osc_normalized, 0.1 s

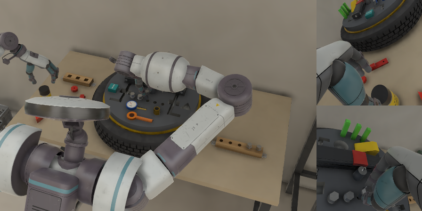R 679 -58 223, 0 0 -100, 87 -50 0, 4, tips 22 40 153, 25 73 155, 9 56 78. L 648 464 165, 0 -1 -100, -46 89 -1, 68, tips 21 -14 153, 30 -102 155, 6 -103 154. Base. Camera -501 -511 1359, 68 23 -70, 32 -95 0

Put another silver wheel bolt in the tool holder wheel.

[0.000, 0.000, 0.000, 0.000, 0.000, 0.000, 1.00, 0.000, 0.000, 0.000, 0.000, 0.000, 0.000, 0.000, 0.000, 0.000, -0.005, 0.011, -0.051, 0.000, 0.000, 0.000, -0.15, 0.000, 0.000, 0.000, 0.000, 0.000, 0.000, 0.000, 0.000, 0.000, 0.000, 0.000, 0.000]
